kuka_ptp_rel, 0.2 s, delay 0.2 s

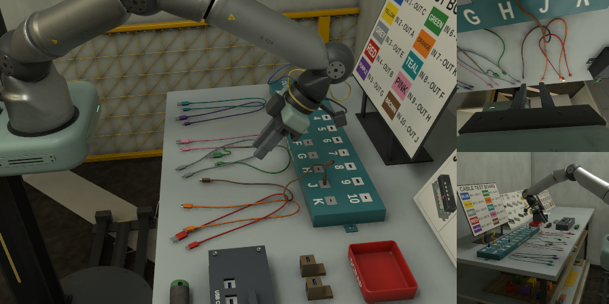R joints 31 58 22 65 -24 98 -5, 529 -220 113, -61 4 -79, -6 -100 -1, 26. Torso joints 564. Camera 432 -1041 656, 3 83 -55, 100 -7 -5

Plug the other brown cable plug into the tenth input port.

PTP_REL {A1 -0.13, A2 1.27, A3 -1.02, A4 3.95, A5 1.55, A6 -0.93, A7 2.73}
